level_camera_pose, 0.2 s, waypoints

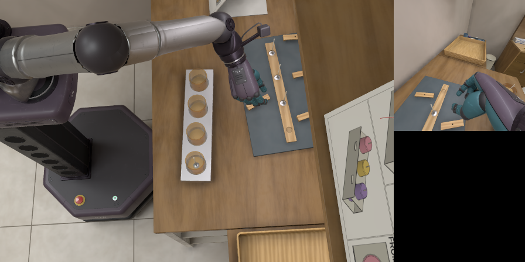R 99 1070 468, 47 88 2, 5 -1 -100, 10, tips 15 29 125, 15 64 126, 7 44 74, -10 40 66, -22 39 60. Base. Camera 2010, -8 94 32, 100 8 0
R525767367547588502505499400010t500500500i500500500m500500500r500500500l500500500 B500500500

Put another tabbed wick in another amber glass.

R534770374547588504508500400009 B501501500
